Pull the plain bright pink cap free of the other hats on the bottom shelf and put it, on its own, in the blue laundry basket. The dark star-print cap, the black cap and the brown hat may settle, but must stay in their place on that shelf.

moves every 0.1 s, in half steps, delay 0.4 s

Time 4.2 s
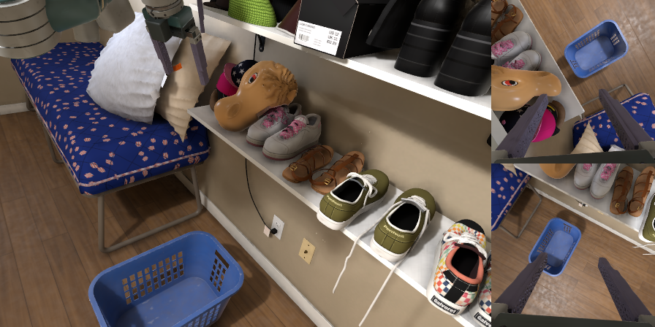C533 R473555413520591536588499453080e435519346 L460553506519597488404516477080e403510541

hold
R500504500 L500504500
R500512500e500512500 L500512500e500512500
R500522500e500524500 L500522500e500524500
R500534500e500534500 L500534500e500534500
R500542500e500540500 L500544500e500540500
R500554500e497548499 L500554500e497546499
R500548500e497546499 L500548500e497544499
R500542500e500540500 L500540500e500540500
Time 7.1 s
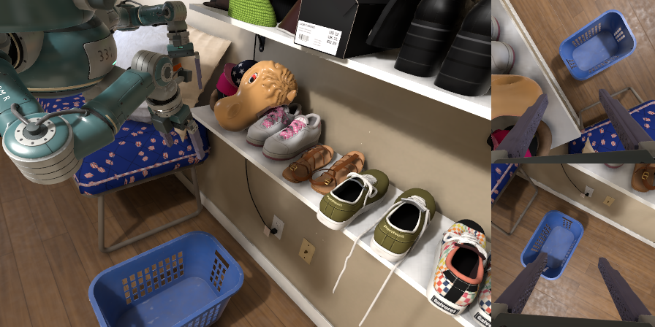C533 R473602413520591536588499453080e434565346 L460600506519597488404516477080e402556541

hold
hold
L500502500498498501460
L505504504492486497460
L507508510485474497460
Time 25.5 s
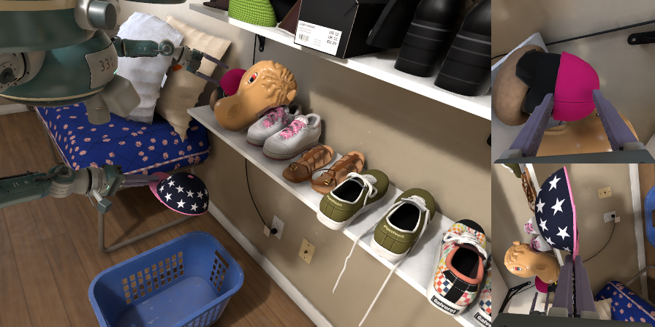C533 R451636428576532557456589509002e374598352 L489599562588543519543410508061e385575533

L524476499501504502500
L524474499501504497500
L527476499501506493500
L529478499502508487500
L529480496502510483500
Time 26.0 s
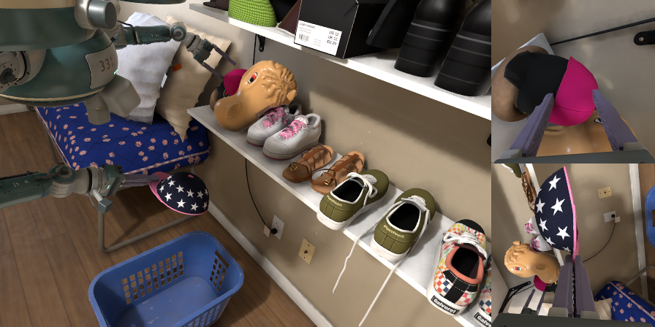C533 R451636428576532557456589509002e374598352 L494595563581556516555417511061e392569538

L527484495501510481500
L528486497503510480500
L530490498502510478500
L531494499502510474500
L529496499501508472500
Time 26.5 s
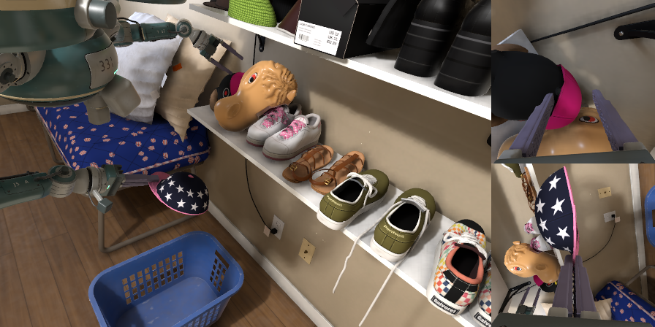C533 R451636428576532557456589509002e374598352 L501589562586549511549413506061e397567539

L520500499501504481500
L510502497500502491500
hold
hold
L482506496499496516500
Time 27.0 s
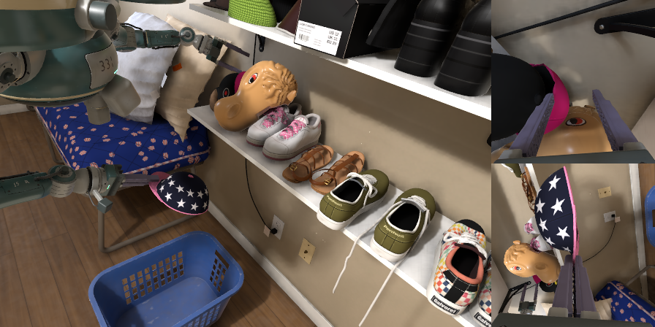C533 R451636428576532557456589509002e374598352 L509586562596528504528404501060e401573537

L469508492497492529500e470442520
L477504491498492522500e481454515
hold
L499500498
hold
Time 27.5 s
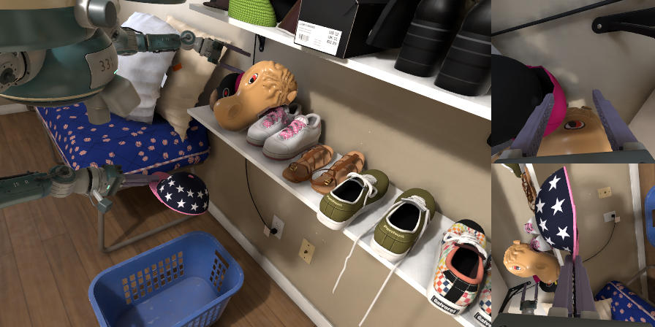C533 R451636428576532557456589509002e374598352 L508586561595529505529404501061e400572538

L499500498502500499500
L495502494510502497500
L490504489520502494500
L488504486525502491500
L489506483524502490500
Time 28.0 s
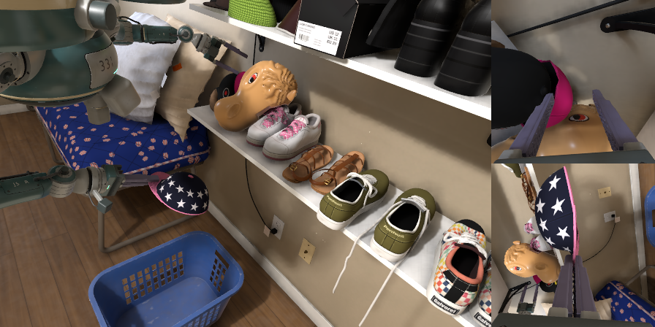C533 R451636428576532557456589509002e374597352 L505587560592538508538408503061e397566539

L491508482524502490500
L492508481522500491500
L496504488512500494500
hold
hold
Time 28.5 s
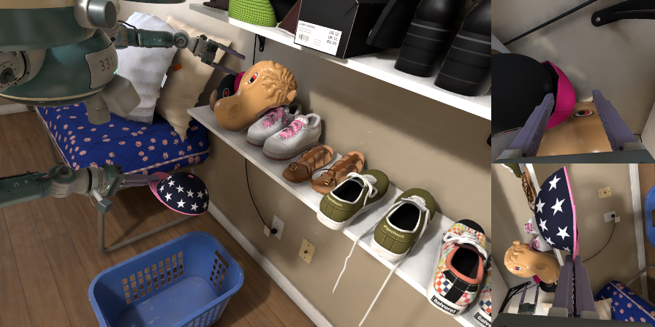C533 R451636428576532557456589509002e374597353 L503588557594530513532406486061e392572537

hold
L512502501
L523504501
L528504506499500498500
L526506507495498496500
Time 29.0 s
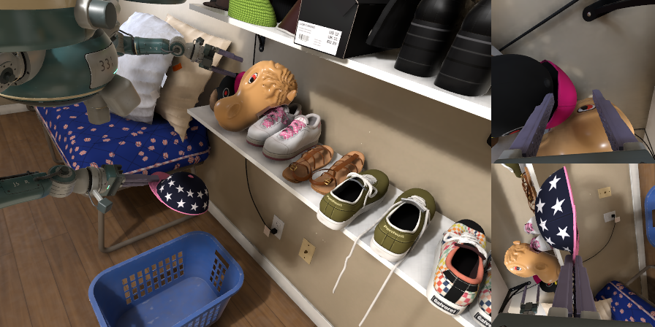C533 R451636428576532557456589509002e374597353 L502589555595526515529407478061e391575535

L527506508492496493500
L528502506491498491500
L518502504495498494500
hold
hold
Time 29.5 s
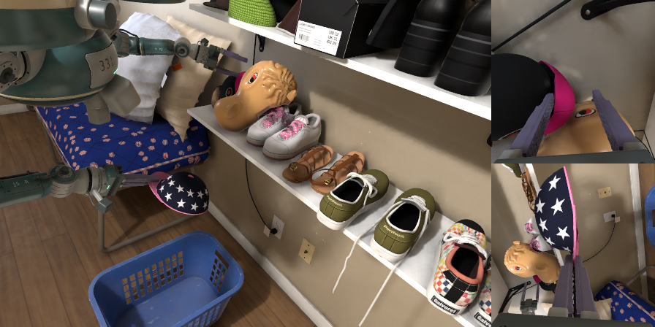C533 R451636428576532557456589509002e374597353 L508589556596524515526405481060e397576535

hold
L500492500495500487460
L502486499488502472460
L500484500487502466460
L501482502487500466500e504502498
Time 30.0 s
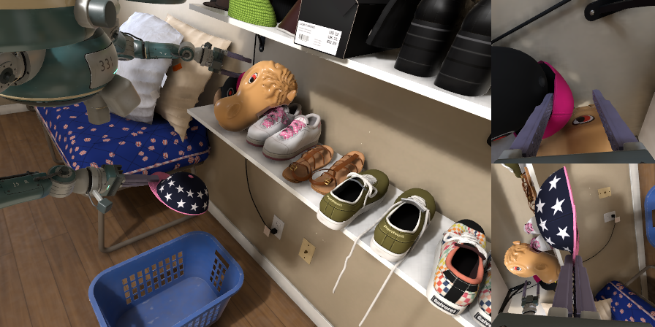C533 R451636428576532557456589509002e374597353 L511590557597521515523404484061e399577535

L500484500487500466460e510514493
L500484500487500466460e514516493
L498484501489500470464e515514494
L500484500491500473500e515512494
L500488500494500485500
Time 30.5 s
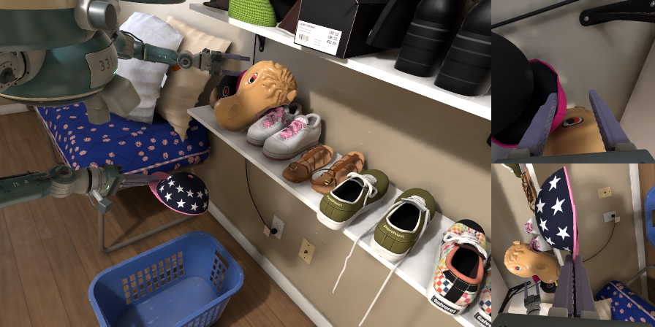C533 R451636428576532557456589509002e374597353 L511586557599498514499400494041e399578535

L500490500497500495500
L501490497
L501490497
L500476500
L498460501
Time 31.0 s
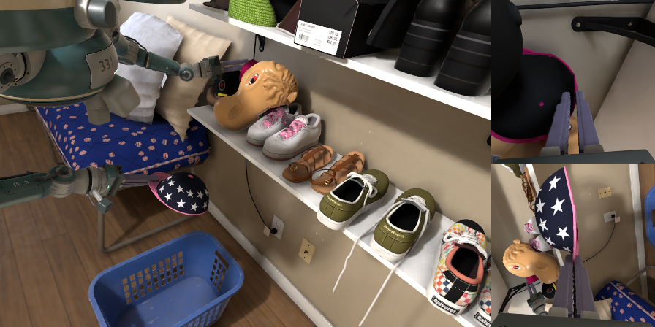C533 R451636428576532557456589509002e374598352 L511583557596477515477403501004e402580534

L494452501
L489452501
L482450500
L480454501
L485470501
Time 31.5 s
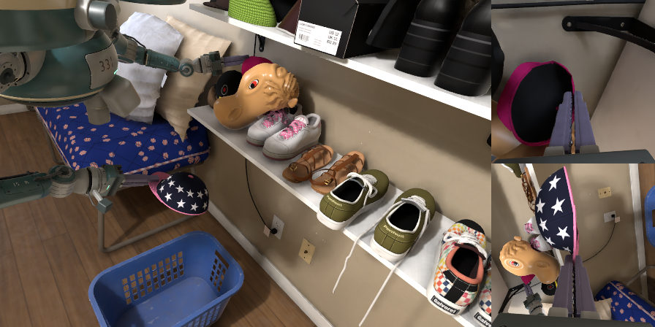C533 R451636428576532557456589509002e374598352 L510576557596478515478403502003e400578535

hold
hold
hold
hold
hold
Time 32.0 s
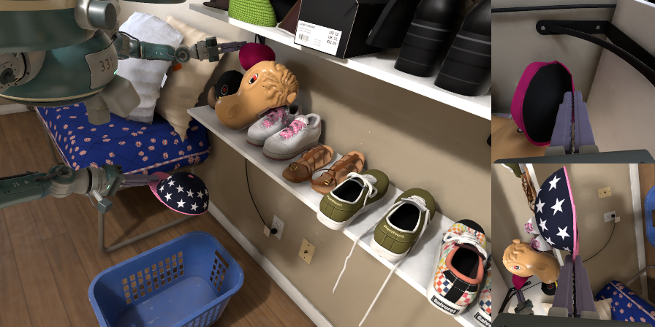C533 R451636428576532557456589509002e374598352 L506566558596478515477403502003e395576535

L482494505496496513500
L463490506494494528500e464532474
L445492502494494535500e458522477
L435500500494496537500e453498488
L421514487494504535500e435480489
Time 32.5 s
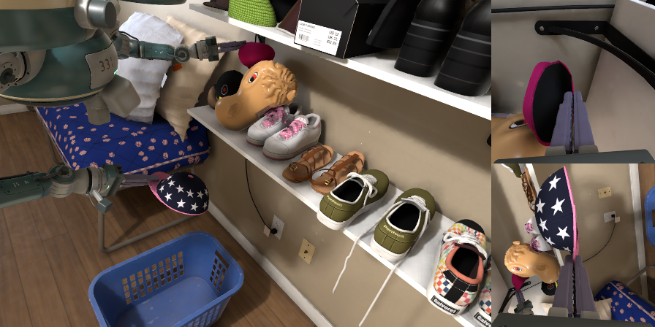C533 R451636428576532557456589509002e374598352 L506566557596478515477403502002e395577535

L409528469495512530500e427490473
L404540455499516523500e432516452
L406546450500518518500e442536438
L411550447502520512500e450542427
L418552446504520507500e455532422
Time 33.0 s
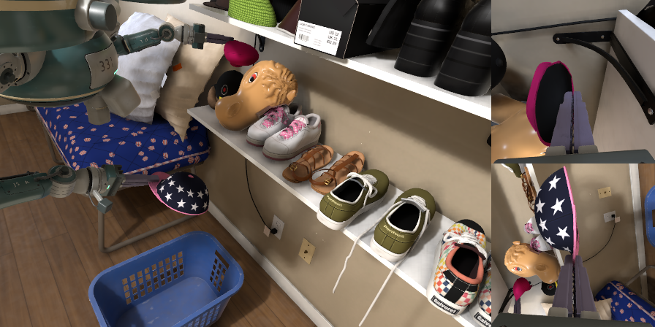C533 R451636428576532557456589509002e374597353 L489567556598511517510401507002e379579528

L418556443504520507500e454522420
L421560444503520510500
L431568441500520513500
L441576439497520520500e478506441
L450584431493520522500e490510447
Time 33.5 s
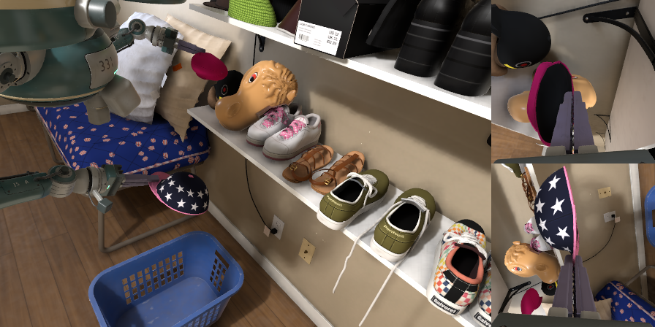C533 R451636428576532557456589509002e374597352 L467578545597524504524403503002e367586514

L462588427491520523500e492508455
L477590426489518522500e494504463
L489590427488516520500e499506469
L499590428487514518500
L508590428486512516500
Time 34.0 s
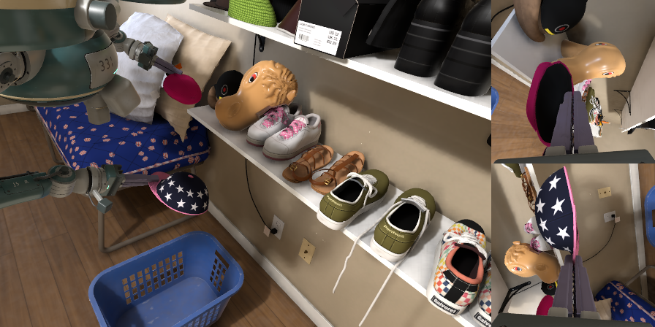C533 R451636428576532557456589509002e374598352 L448599527591539485539408498002e359589493

L515588434486508516500
L518590436486506516500
L524590438487504514500
L527590439489504513500
L527590440489502513500
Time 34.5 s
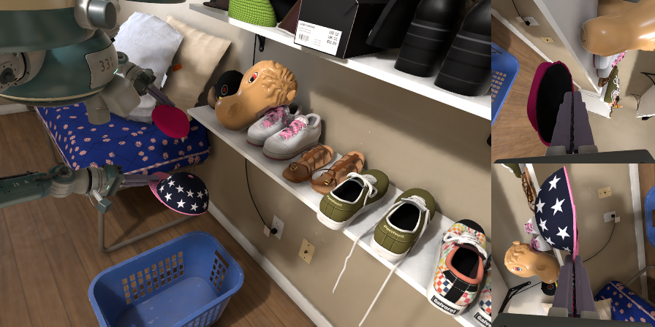C533 R451636428576532557456589509002e374598352 L447620510582550471552415502002e360591487

L529588444490502515500
L532590445490502516500
L535590446491502518500
L534590444493502517500
L534588444494504519500
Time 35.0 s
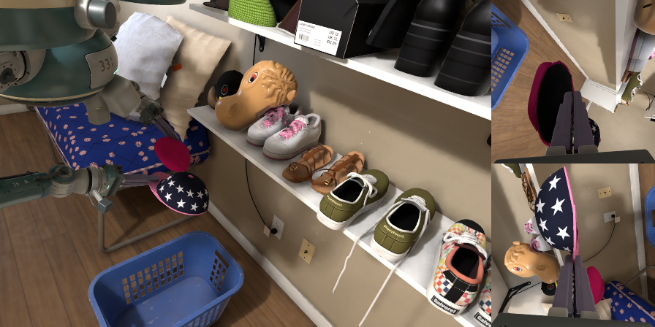C533 R451636428576532557456589509002e374598352 L454644493574555462562422509002e368598482

L533588442495504521500
L534586444498504522500
L530586441501502524500
L532586440504502525500
L529584440507502526500
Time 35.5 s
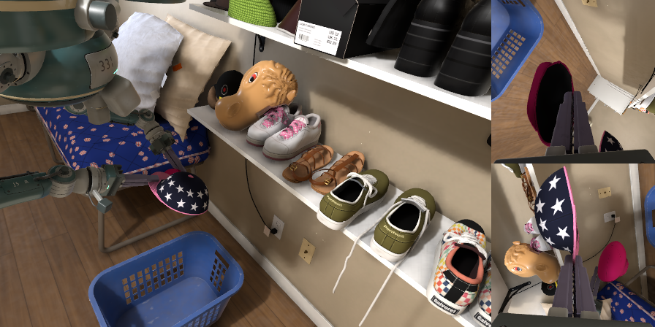C533 R451636428576532557456589509002e374598352 L464671476563563454575435513002e385606480

L525576444509502525500
L516552462507500517500
L505522484504500507500
hold
hold
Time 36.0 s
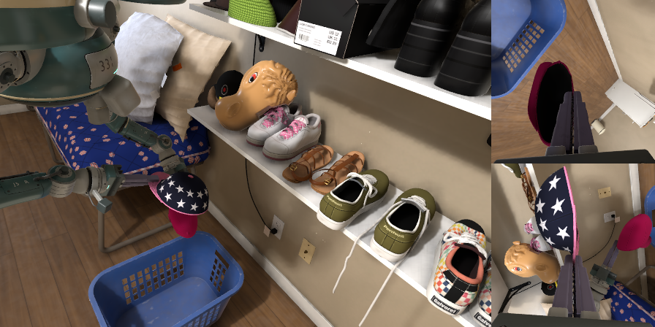C533 R451636428576532557456589509002e374598352 L472693461548575455587451510002e408608478

hold
R500502500 L498502501
R500506500e500506500 L498508501e501506497
R500514500e500514500 L500514500e501514497
R502520499e499522498 L502520499e499522498
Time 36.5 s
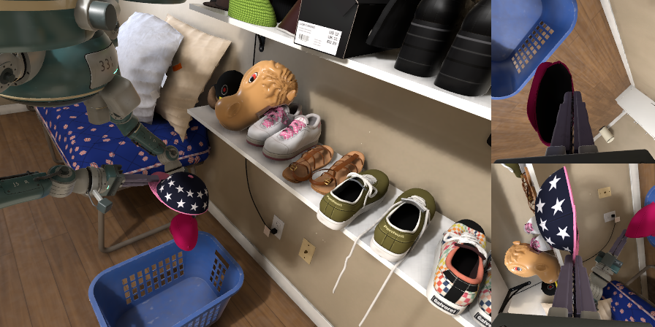C533 R451636428576532557456589509002e374598352 L474697457544579457589455509002e412608477

R500526500e500528500 L500526500e500528500
R500532500e500534500 L500534500e500536500
R500540500e500540500 L500540500e500540500
R500544500e497544504 L500546500e506542503
R500550500e493546508 L500552500e514540506
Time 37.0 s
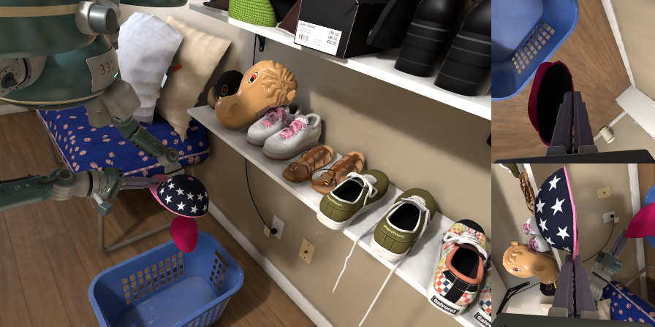C533 R451639428576532557456589508002e374600353 L473700457544579457589455509002e412611477

R500552500e491546509 L500552500e514540506
R500548500e494544505 L501546502e508540503
R500542500e498542501 L500542500e503542501
R500540500e499542498 L499542498e500542500
R500540500e499542498 L500542500e500542500
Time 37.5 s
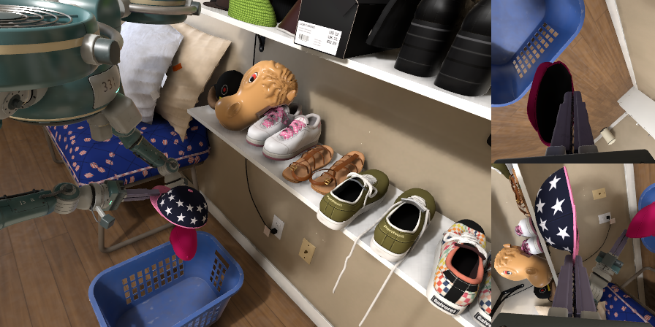C533 R451650428576532557456589509002e373611353 L473712457543579457589456509002e414620478

R500542500e500542500 L500542500e500542500
R500540500e501542497 L500540500e497542499
R500540500e500542500 L500540500e500542500
R500540500e500542500 L500540500e500542500
R500540500e500542500 L502540499e497542499
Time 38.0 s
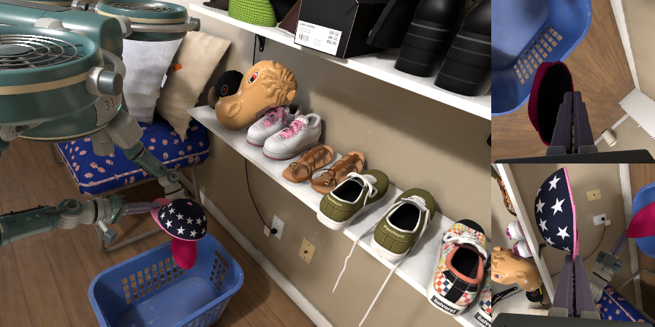C533 R451663428576532557456589509002e373624354 L473725457544579457589455509002e415634478

R502542499e500544500 L500542500e500544500
R502542499e500542500 L500542500e500542500
R500542500e500542500 L500542500e500542500
R500540500e500542500 L500540500e497544499
R500540500e499542498 L500540500e497542499
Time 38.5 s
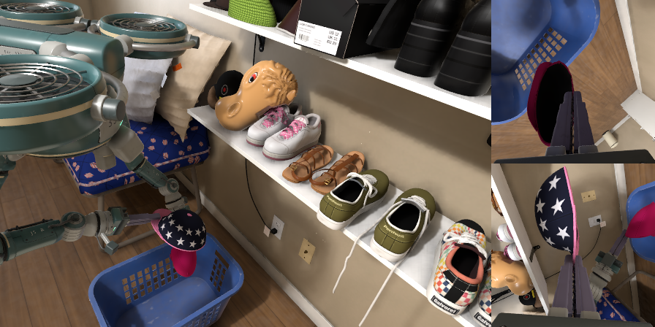C533 R451672428576532557456589509002e373633354 L473734457544579457589455509002e414643478

R500544500e498542501 L500544500e504542503
R500544500e498544501 L500546500e504542503
R500542500e500542500 L501542502e500544500
R500540500e501542497 L500540500e496544497
R500542500e498542501 L499542498e500542500
